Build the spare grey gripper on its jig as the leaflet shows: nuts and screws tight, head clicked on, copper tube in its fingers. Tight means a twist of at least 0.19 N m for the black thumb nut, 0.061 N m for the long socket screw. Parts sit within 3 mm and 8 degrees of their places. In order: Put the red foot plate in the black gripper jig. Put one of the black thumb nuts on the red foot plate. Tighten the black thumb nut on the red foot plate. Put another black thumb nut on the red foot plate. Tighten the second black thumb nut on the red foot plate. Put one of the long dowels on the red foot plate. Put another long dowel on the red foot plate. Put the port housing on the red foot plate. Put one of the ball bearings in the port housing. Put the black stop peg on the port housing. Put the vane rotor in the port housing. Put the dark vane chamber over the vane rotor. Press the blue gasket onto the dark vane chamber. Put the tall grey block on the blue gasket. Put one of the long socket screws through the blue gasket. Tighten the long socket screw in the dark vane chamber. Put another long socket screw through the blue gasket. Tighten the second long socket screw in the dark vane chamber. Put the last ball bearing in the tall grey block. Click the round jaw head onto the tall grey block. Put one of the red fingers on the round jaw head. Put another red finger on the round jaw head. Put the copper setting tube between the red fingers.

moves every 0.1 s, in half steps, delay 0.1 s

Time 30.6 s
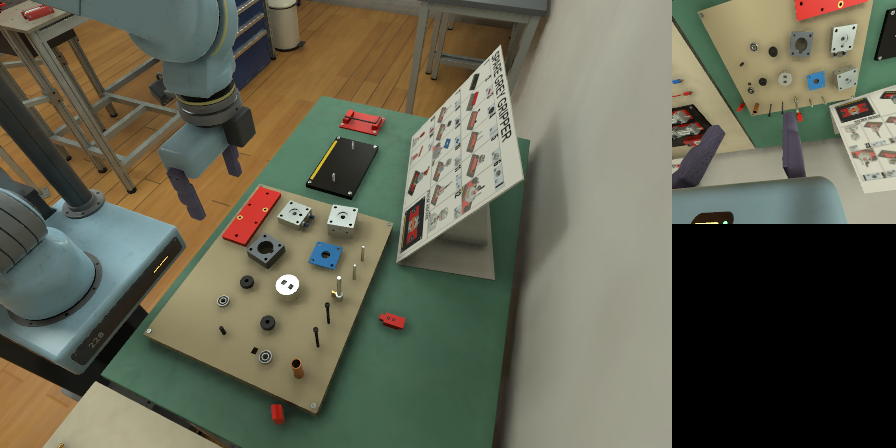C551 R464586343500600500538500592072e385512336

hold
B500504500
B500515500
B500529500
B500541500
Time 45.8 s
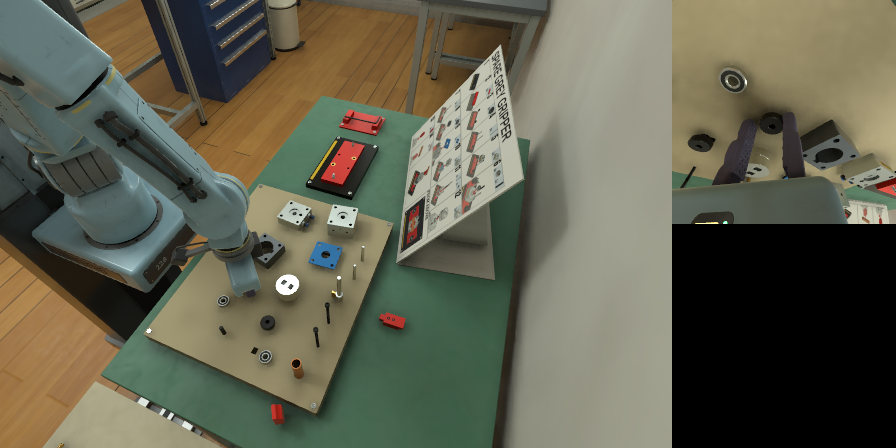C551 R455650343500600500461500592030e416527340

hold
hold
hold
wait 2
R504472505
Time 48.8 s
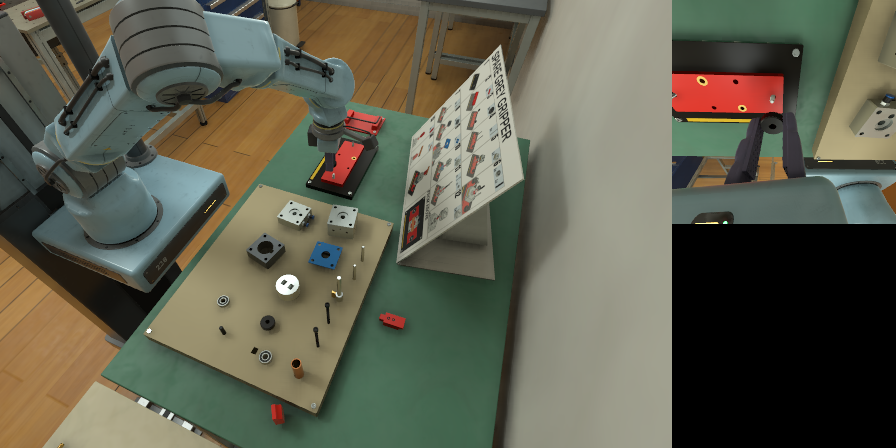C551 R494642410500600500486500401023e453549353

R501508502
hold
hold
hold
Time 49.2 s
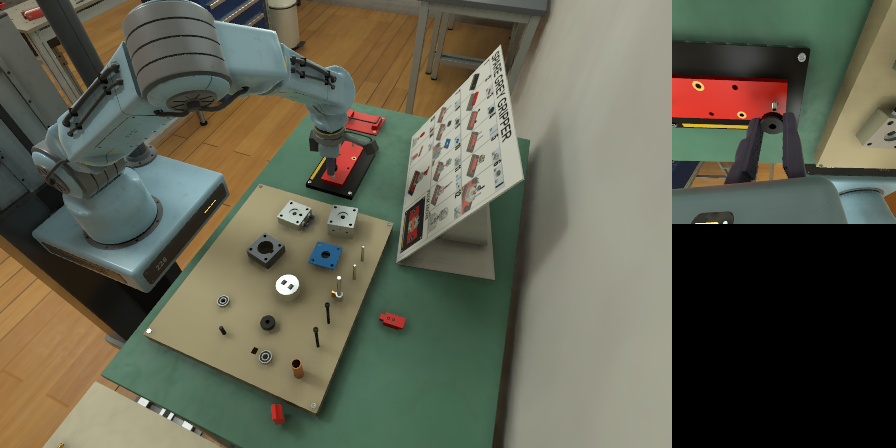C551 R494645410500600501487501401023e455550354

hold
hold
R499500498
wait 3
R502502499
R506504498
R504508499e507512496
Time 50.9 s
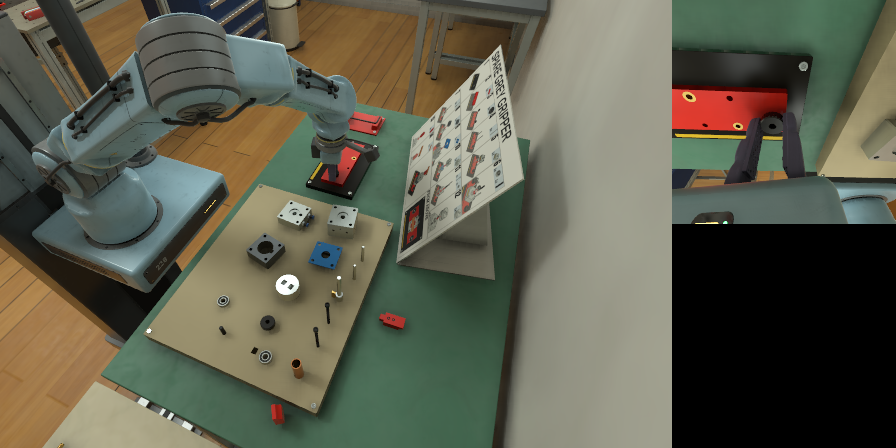C551 R495649410500600501487501401023e457553353

hold
R496502501500540500500e493478525
R492502502500582500500
R491502505498598501500
R493502506500596500500
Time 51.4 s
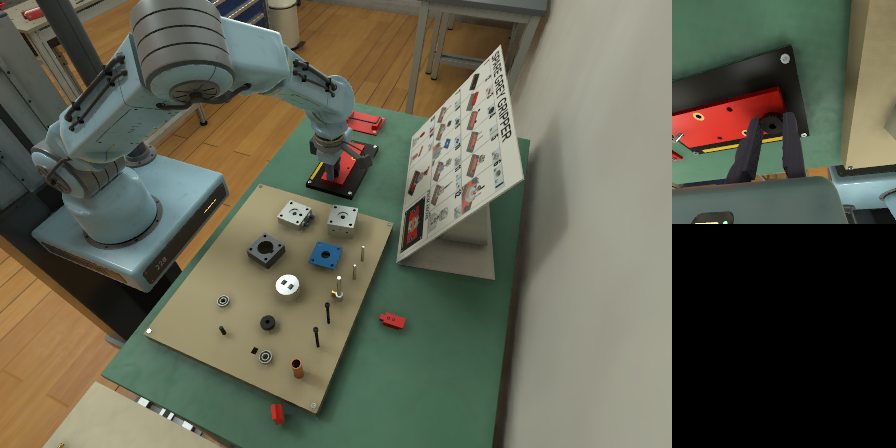C551 R494649411500600501449501414023e456550357

R494500508500598500500
R497500509500602500500
R498500509500602500500
R501500510500602500500e496488528
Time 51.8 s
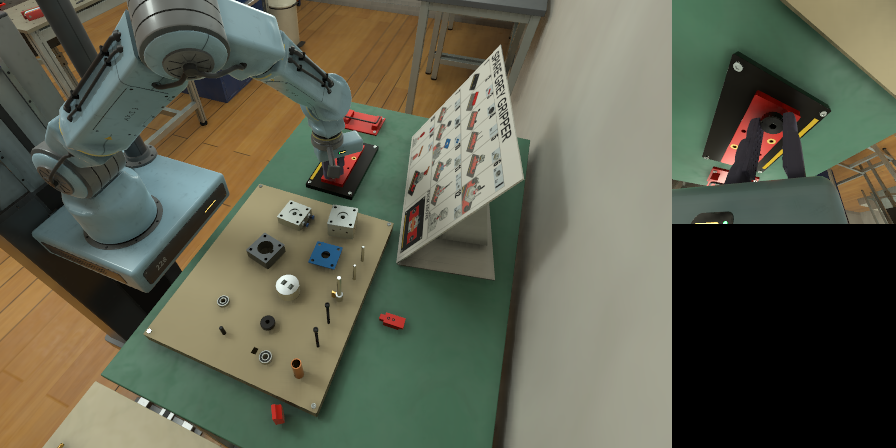C551 R493650412500600501404500472023e454545363

R503500510500602500500
R505500509500600500500
R507500508500600500500
R508500506500602500500
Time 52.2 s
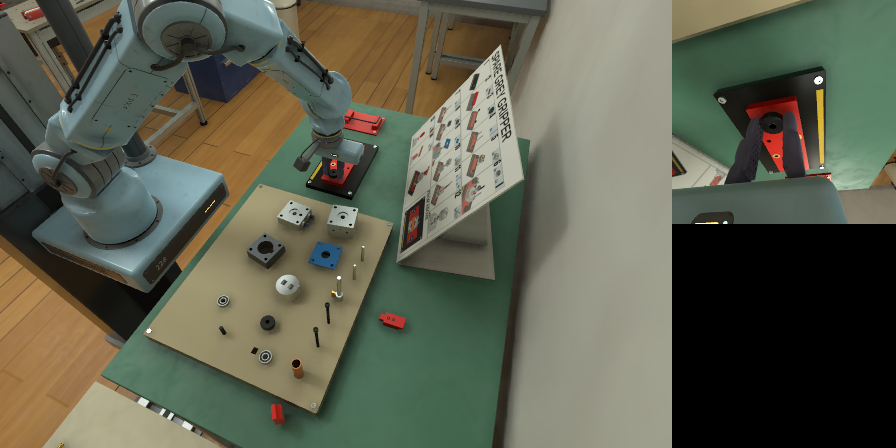C551 R493650415500600501412500547023e453542370

R510498505500602500500
R511498503500600500500
R513498500500600500500
R515498500500602500500e497496526
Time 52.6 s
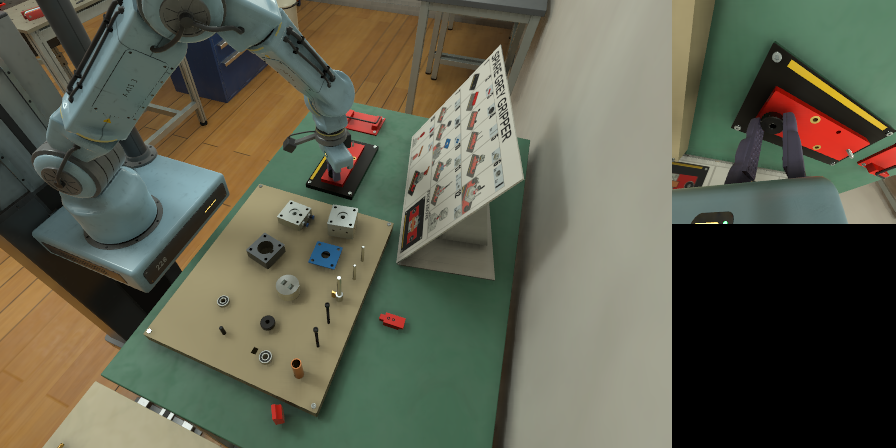C551 R495650416500600501470499595023e451540378

R513498496500602500500
R513498494500602500500
R512498492500600500500
R512498490500602500500
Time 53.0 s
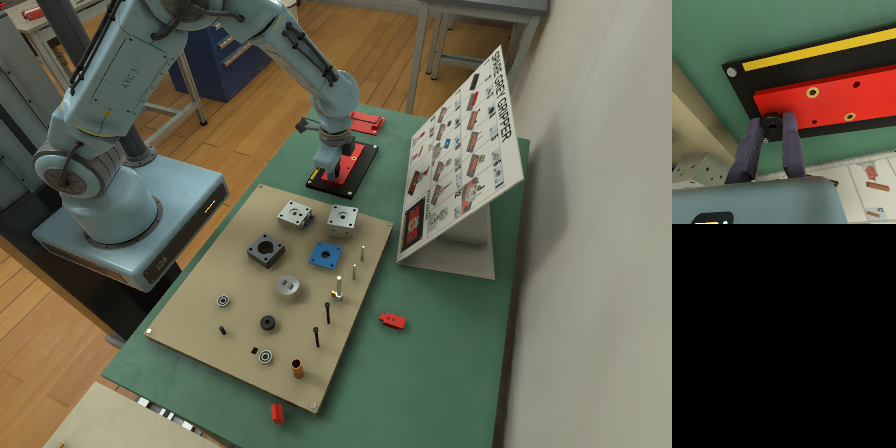C551 R497650416500600501546500589023e450539385

R509496489499602498500
R509496489499602498500
R507496488500600500500
R504496486500602500500
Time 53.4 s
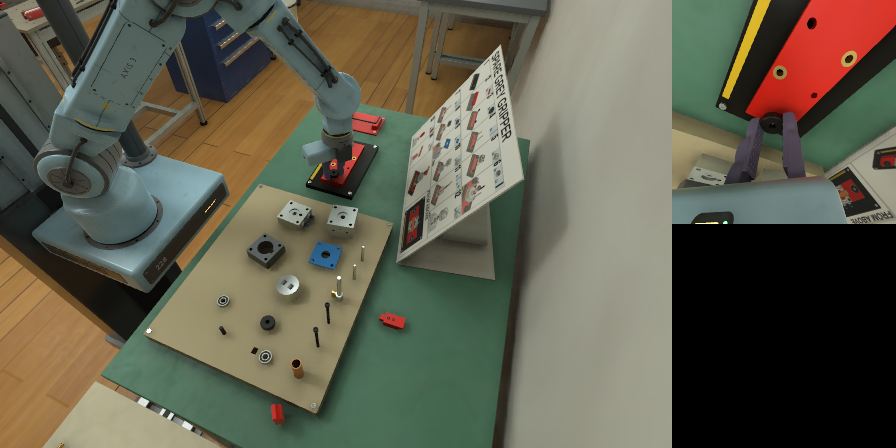C551 R498650414500600500595500531023e449538392

R502496487500602500500e490494524
R500496487500602500500e490496524
R498496488500600500500e488496529
R497496490500598500500e488496529
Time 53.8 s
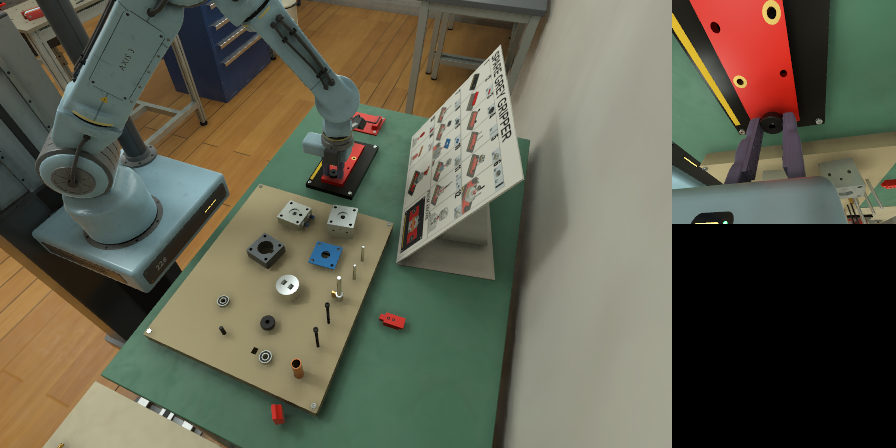C551 R498650412499600501590501456023e447537398

R498496492499566498500
R501496496499526498515
R503496497500506500509
R503496497500500500500
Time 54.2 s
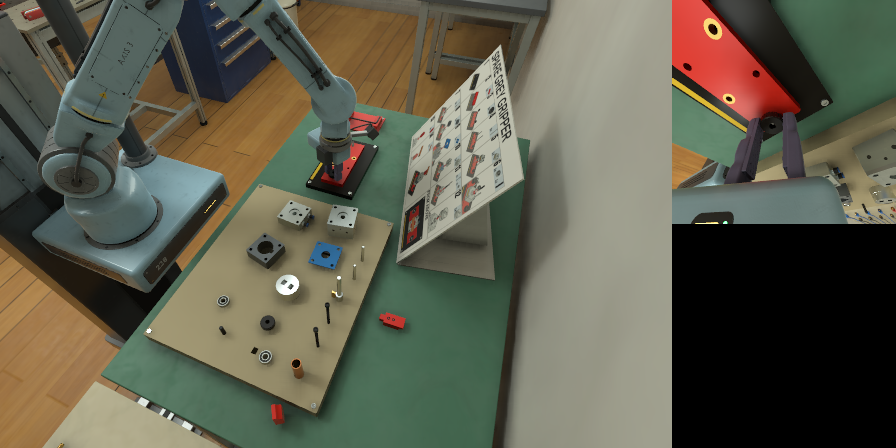C551 R497650411500600500565500424026e445537403

hold
hold
R502498499
R504496499500496500500
R506498500500464500500
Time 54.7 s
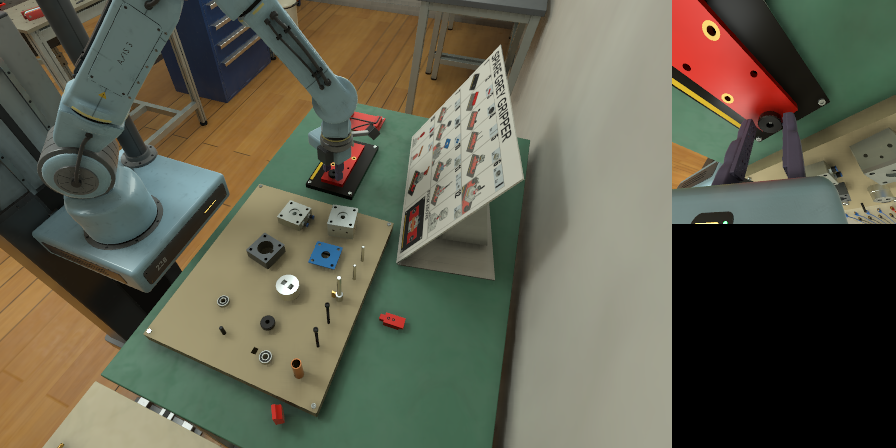C551 R498650410500600500566500424032e445537402

R508500506500424500500
R507502510500406500500
R504500513500402500500
R502500512498400501500
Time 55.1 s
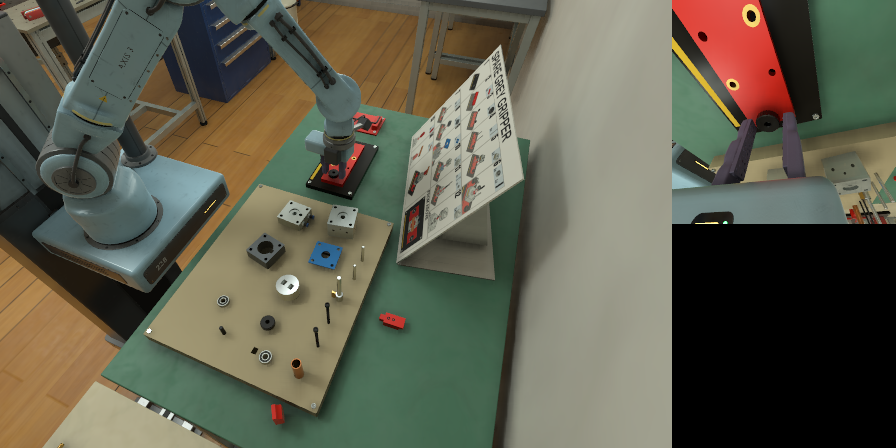C551 R499649411500600501593500463032e447537398

R500500513498398501500
R498502513500398500500
R495502512500398500500e510504464
R492502509500400500500
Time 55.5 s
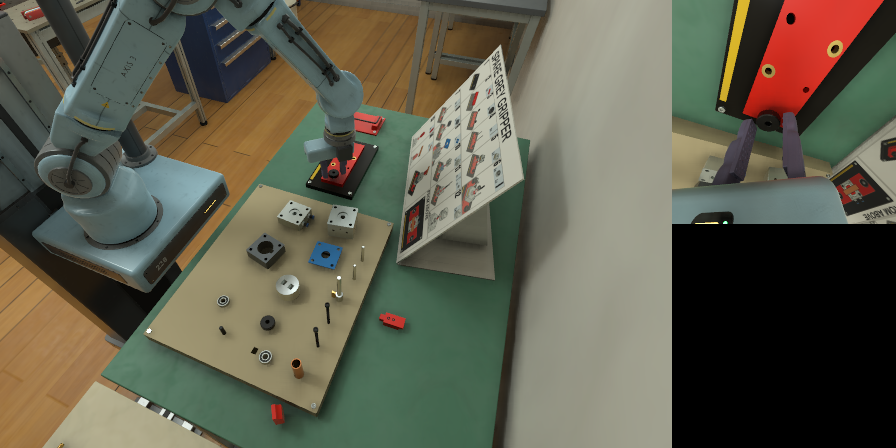C551 R499649414500600500592500539032e448538392

R490500509500400500500
R488500508500398500500
R487500506500400500500
R488500502500400500500
